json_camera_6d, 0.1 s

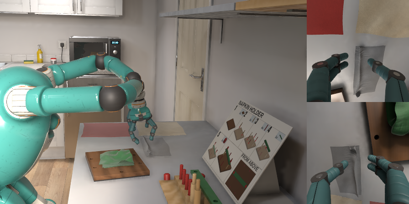R -41 159 1506, 14 96 24, -98 17 -11, 46, tips 0 -32 146, 12 31 147, -12 31 147. L -65 117 1692, 13 96 25, 98 -16 11, 46, tips 0 32 145, 12 -31 147, -12 -31 147. Base. Camera 559, 3 -98 -22
{"right": {"position": [-0.041, 0.159, 1.506], "rotation": [0.144, 0.218, -0.965, -0.979, 0.173, -0.107], "gripper": 0.046, "thumb": [0.000, -0.032, 0.146], "index": [0.012, 0.031, 0.147], "middle": [-0.012, 0.031, 0.147]}, "left": {"position": [-0.065, 0.117, 1.692], "rotation": [-0.149, -0.228, 0.962, 0.980, -0.163, 0.113], "gripper": 0.046, "thumb": [0.000, 0.032, 0.145], "index": [0.012, -0.031, 0.147], "middle": [-0.012, -0.031, 0.147]}, "base": [0.000, 0.000, 0.000]}

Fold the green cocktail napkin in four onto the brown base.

{"right": {"position": [-0.044, 0.133, 1.499], "rotation": [0.144, 0.219, -0.965, -0.989, 0.076, -0.131], "gripper": 0.046, "thumb": [0.000, -0.032, 0.145], "index": [0.012, 0.032, 0.147], "middle": [-0.012, 0.031, 0.147]}, "left": {"position": [-0.068, 0.090, 1.685], "rotation": [-0.149, -0.229, 0.962, 0.988, -0.070, 0.136], "gripper": 0.046, "thumb": [0.000, 0.032, 0.146], "index": [0.012, -0.031, 0.147], "middle": [-0.012, -0.031, 0.147]}, "base": [0.000, 0.000, 0.000]}
